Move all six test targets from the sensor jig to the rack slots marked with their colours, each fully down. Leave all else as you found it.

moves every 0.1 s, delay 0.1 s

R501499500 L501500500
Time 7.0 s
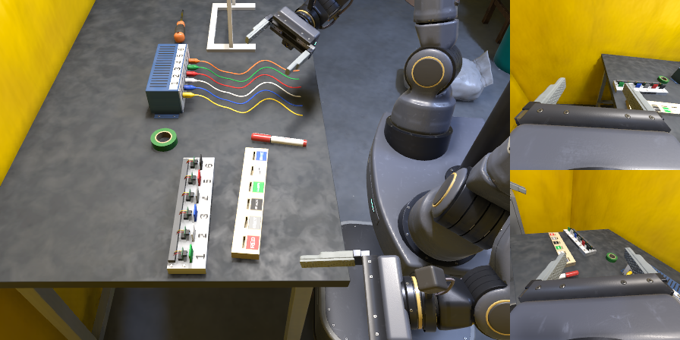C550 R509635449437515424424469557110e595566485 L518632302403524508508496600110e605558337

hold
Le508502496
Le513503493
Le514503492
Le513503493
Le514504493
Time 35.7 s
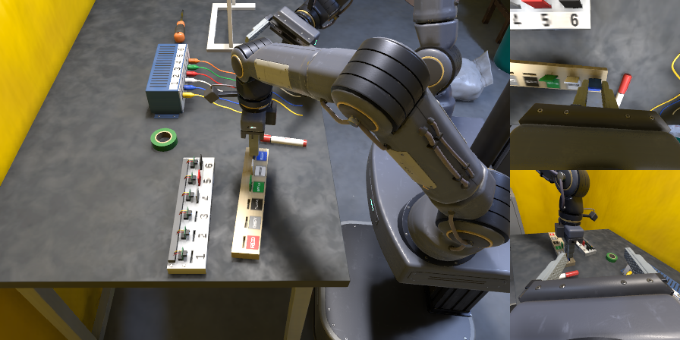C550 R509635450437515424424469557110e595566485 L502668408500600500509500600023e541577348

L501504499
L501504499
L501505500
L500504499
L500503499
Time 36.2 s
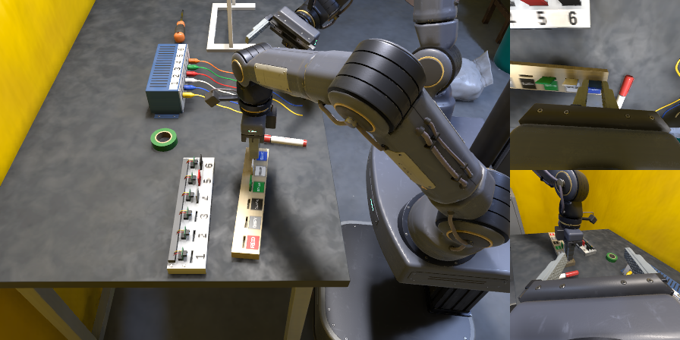C550 R509635450437515424424469557110e595566485 L502671408500600500509500600023e540578348

hold
hold
L501499499
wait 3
L501499500500500500512
hold
hold
L500500499
hold
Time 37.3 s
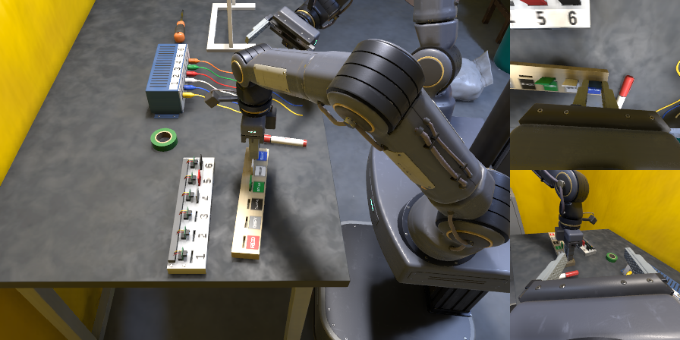C550 R509635450437515424424469557110e595566485 L502671408500600500509500600024e540578348

hold
L501498499
L501495500
L502490500
L501485500
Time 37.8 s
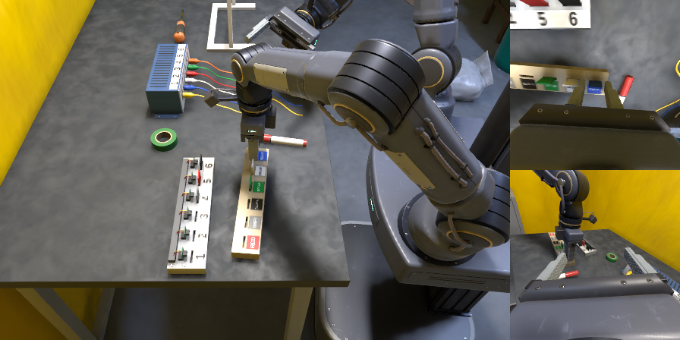C550 R509635450437515424424469557110e595566485 L502670408500600500509500600035e540578348

L498482497501499501500
L491483489
L483485480500498500500
L473489470500497500500
L466493464500497500500
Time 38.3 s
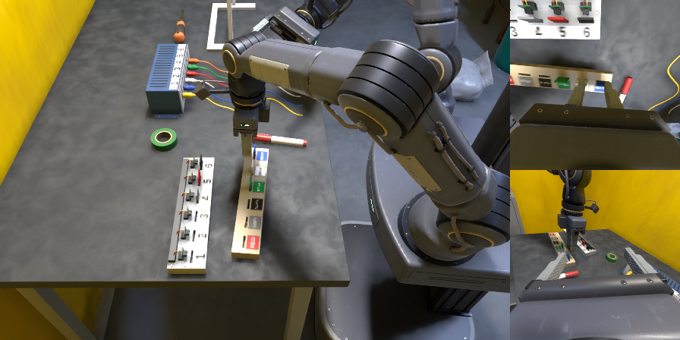C550 R509635450437515424424469557110e595566485 L497662403499600500507500600035e542576344

L462497460500497500500
L463500461500497500500
L464503462500497500500
L470506467500497500500
L478509475
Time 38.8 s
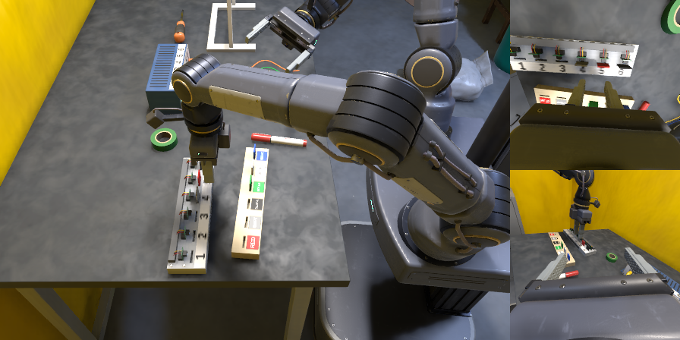C550 R509635450437515424424469557110e595566485 L480662384500600501502499600035e538581337

L485512484500498500500
L493514493
L499515498
L501511500
L501508500
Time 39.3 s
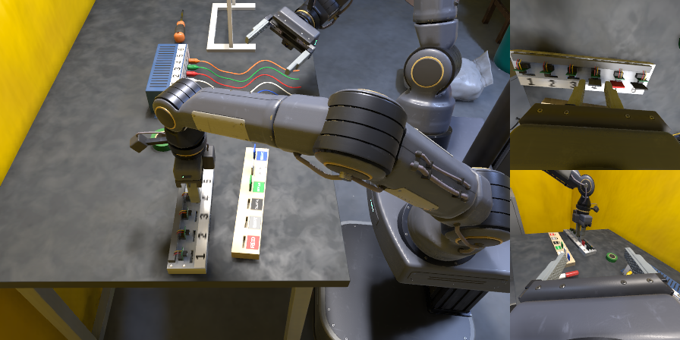C550 R509635449437515424424469557110e595566485 L472668377500600501499499600035e534585335

L501505500
L501503499
L501501499
hold
hold
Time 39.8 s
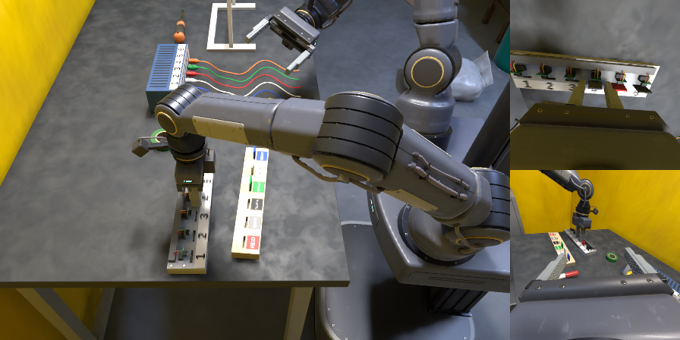C550 R509635449437515424424469557110e595566485 L472671377500600501499499600035e533586335

L501499500500500501477
hold
hold
hold
hold
hold
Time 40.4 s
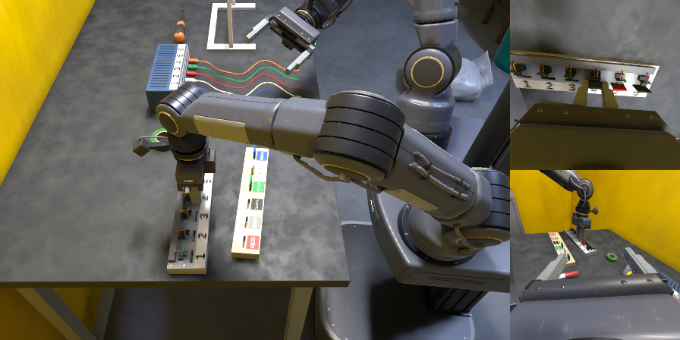C550 R509635450437515424424469557110e595566485 L472671377500600501499499600023e534586335

hold
L501496499
L501492499
L501486500
L501480500
L506477497500501500500
L513477492500502500500
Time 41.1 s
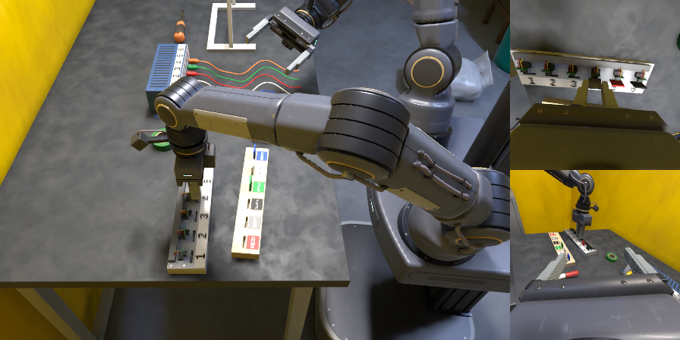C550 R509635449437515424424469557110e595566485 L473666377500600501499499600023e535584334

L526482484500503499500
L537488477500504499500
L542495474500504500500
L541502475500504500500
L532509480500503499500
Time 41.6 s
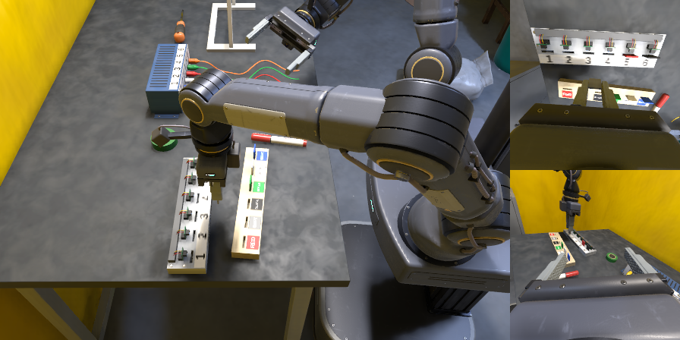C550 R509635449437515424424469557110e595566485 L487658368499600501505500600023e549575326

L522514487500502499500
L512514494
L506513497
L502509499
L500506499
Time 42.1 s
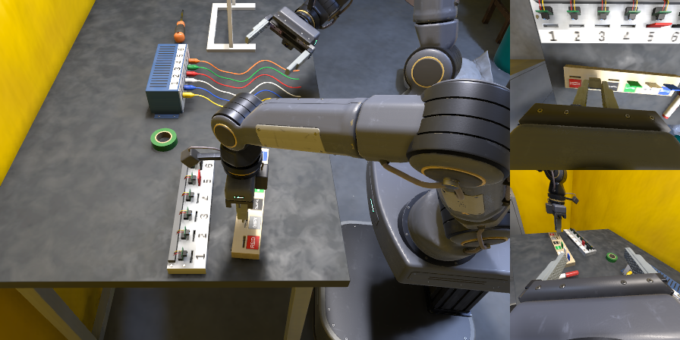C550 R509635449437515424424469557110e595566485 L497665362500600501508499600023e555572322

hold
hold
hold
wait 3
L502500500500501501500
L504501500
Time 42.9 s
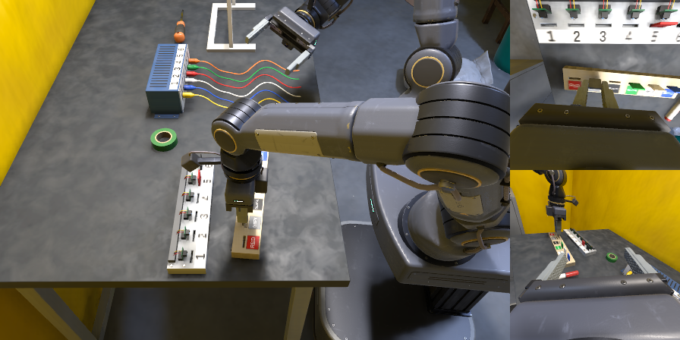C550 R509635449437515424424469557110e595566485 L497666362500600501508499600023e554573321

L506501500500500501500
L504502500
L502502499
L501502499
L501502500
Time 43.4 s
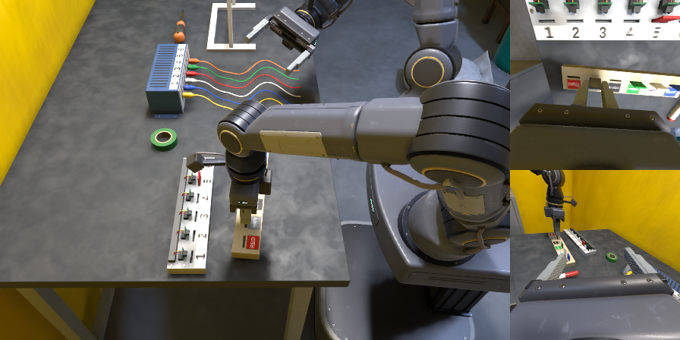C550 R509635449437515424424469557110e595566485 L498668362499600500508500600023e555572321

L501502500
L501502500
L501503500
L501504500
L501504500
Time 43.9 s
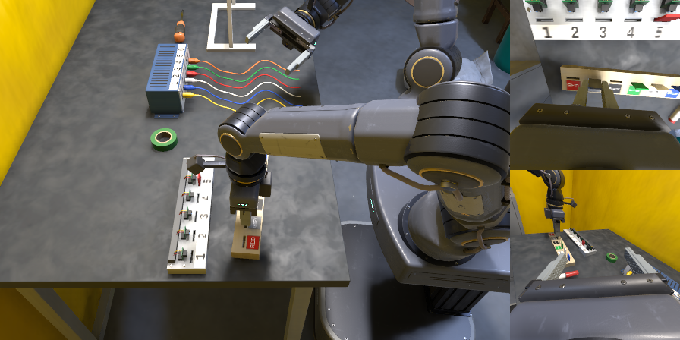C550 R509635449437515424424469557110e595566485 L498669362499600500508500600023e555573321

L501504500
L501505499
L501504499
L500502500
hold
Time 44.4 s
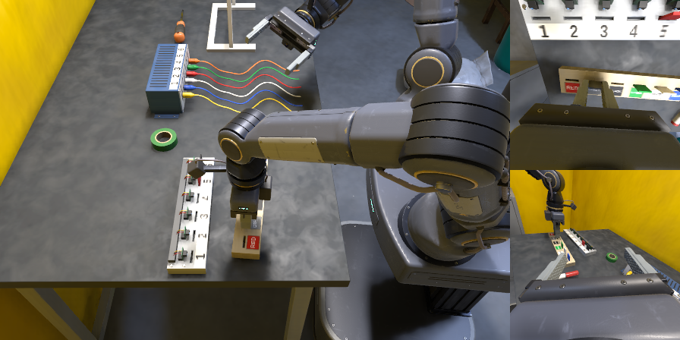C550 R509635449437515424424469557110e595566485 L499672362499600500508500600023e554573321

hold
L501501500500500501512
hold
hold
hold
L501498500
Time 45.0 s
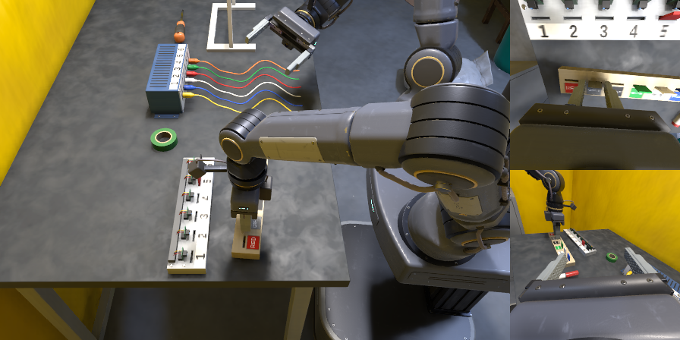C550 R509635449437515424424469557110e595566485 L499672362499600500508500600035e553573322

L501494500
L500490500
L500486500
L500483501
L495481506500499500500
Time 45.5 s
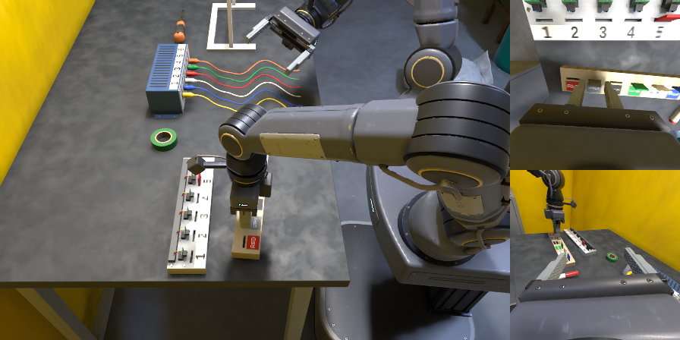C550 R509635449437515424424469557110e595566485 L498669362498600500508500600035e555572321

L487483513
L478488523500498499500e480507516
L471492530500497499500
L468496533500497500500
L468499533500497500500
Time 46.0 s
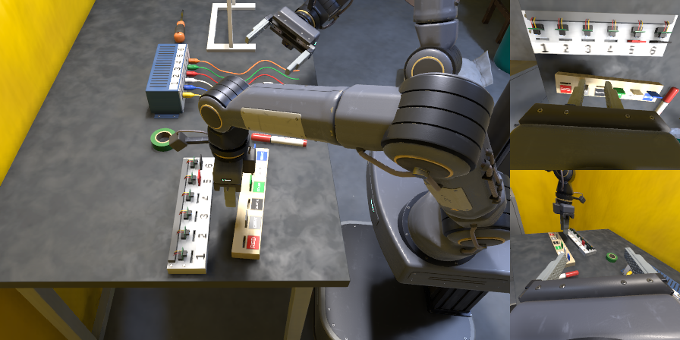C550 R509635449437515424424469557110e595566485 L489661371500600500505500600035e549575327

L469503533500497500500
L473506529500497500500
L479509522500498501500
L486511514500498501500
L494513506
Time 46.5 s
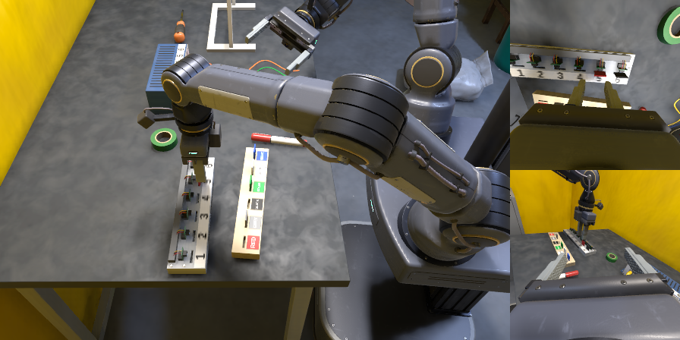C550 R509635450437515424424469557110e595566485 L474663387500600500500500600035e534584340

L498515502
L501512499
L501509499
L501506499
L501504499
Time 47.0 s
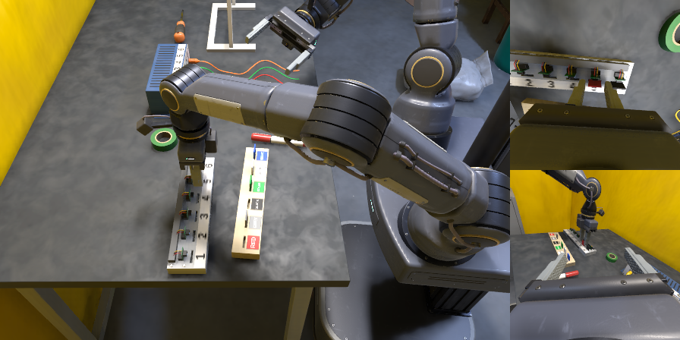C550 R509635450437515424424469557110e595566485 L472670388500600500499500600035e531588342

hold
hold
hold
L501499500500500500477
hold
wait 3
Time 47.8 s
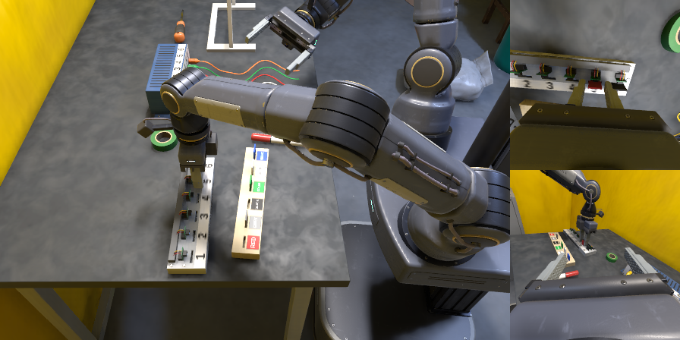C550 R509635450437515424424469557110e595566485 L472671388500600500499500600035e531588342

hold
L500497499
L500493499
L501487500
L501481500
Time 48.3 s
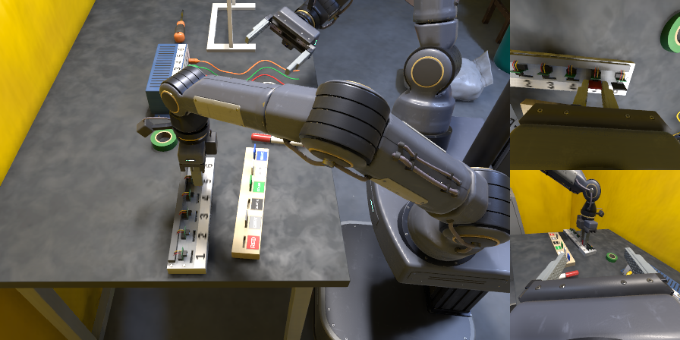C550 R509635450437515424424469557110e595566485 L472670388500600500499500600023e531588342

L503479496
L507480489500501500500
L513483479500502500500
L519487470500502500500
L523491463500502499500
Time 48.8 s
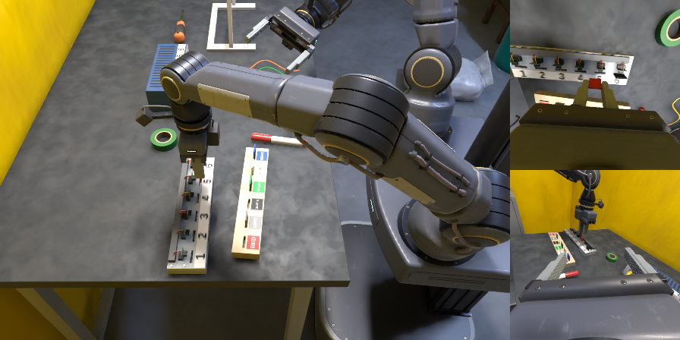C550 R509635450437515424424469557110e595566485 L475661384499600500501500600023e536583338

L525494460500503499500
L525497460500503500500
L525500460500503500500
L524503462
L523505465500502499500
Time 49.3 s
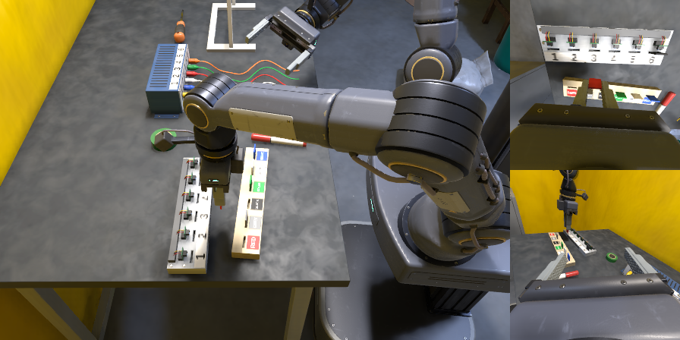C550 R509635449437515424424469557110e595566485 L487658364499600500506500600023e550574324

L519508470500502500500
L513511479500502500500
L508512488
L504512495
L502509499
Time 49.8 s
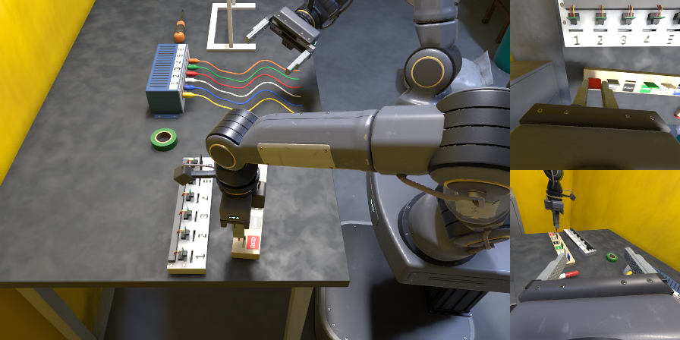C550 R509635449437515424424469557110e595566485 L495663351500600500509500600023e559572318

L501506500
L500503500
hold
hold
L501499500
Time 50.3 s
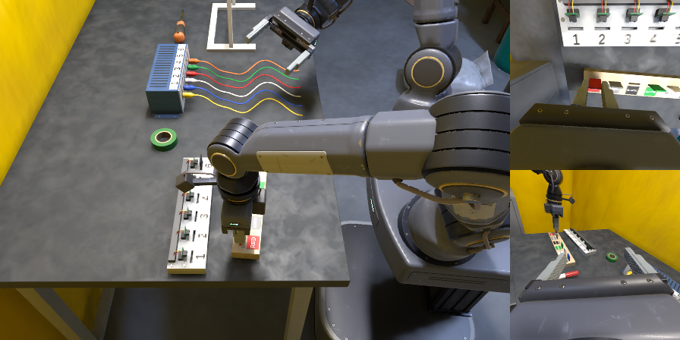C550 R509635449437515424424469557110e595566485 L496667351500600500509500600023e558572318

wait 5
L502500500
L504500499500500501500
L506501499
L505501499
L502502500
L501502500
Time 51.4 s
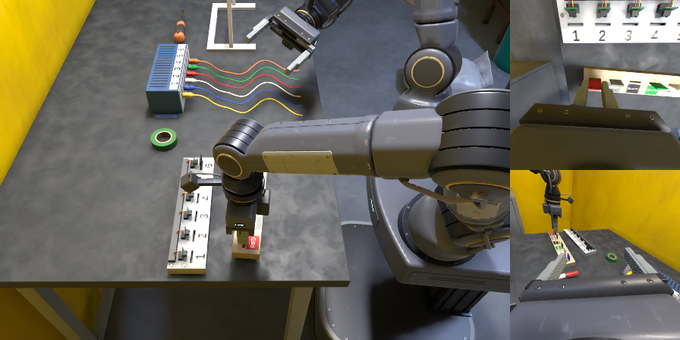C550 R509635449437515424424469557110e595566485 L497667351499600500509500600023e559572317

L501502500
L501502500
L501502500
L501504500
L501506500
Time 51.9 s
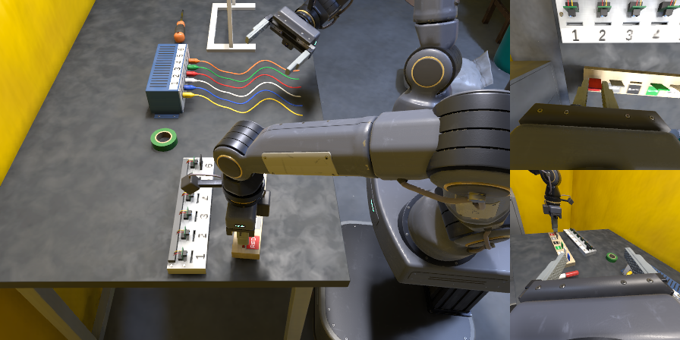C550 R509635449437515424424469557110e595566485 L497668351499600500508500600023e558572318

L501508499
L500500500500500500500
hold
L501499500
hold
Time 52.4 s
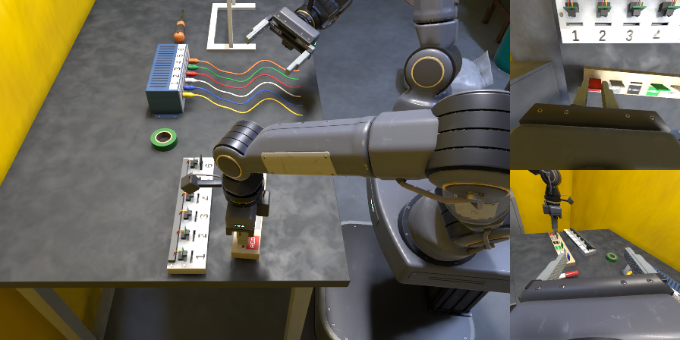C550 R509635449437515424424469557110e595566485 L497668351499600500509501600023e558572318

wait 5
L501500499
hold
hold
L501500501
hold
L500500500
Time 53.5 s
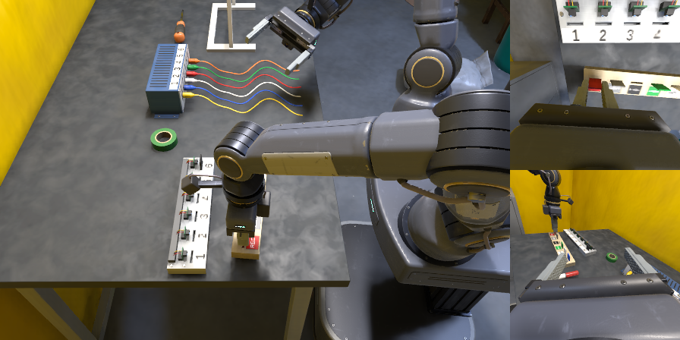C550 R509635449437515424424469557110e595566485 L497668351499600500508500600023e558572318

L500500499
L501501499
L501502500
L501503500
L501504500
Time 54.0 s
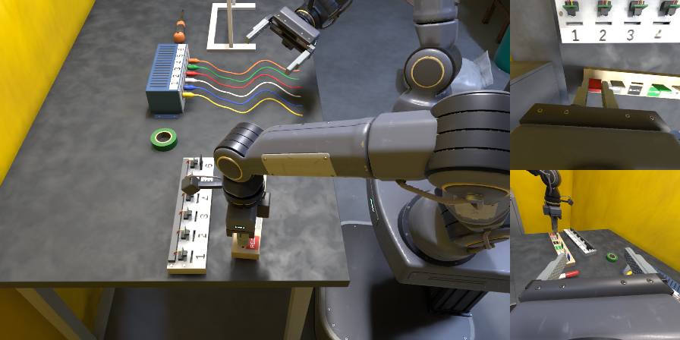C550 R509635449437515424424469557110e595566485 L497669351499600500509500600023e558572318

L501504499
L501504499
L501504500
hold
hold
